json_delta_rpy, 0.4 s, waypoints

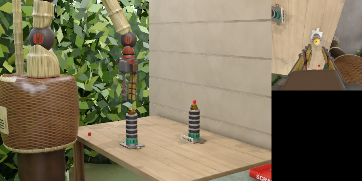R 376 -257 253, -1 1 -100, -97 -22 1, 38. Base. Camera -653 -1913 581, 54 83 -15, 84 -54 -1

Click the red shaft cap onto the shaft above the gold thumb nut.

{"arm": {"position": {"x": -22.7, "y": 78.8, "z": -33.0}, "rotation": {"roll": 0.2, "pitch": -0.3, "yaw": 14.2}}}
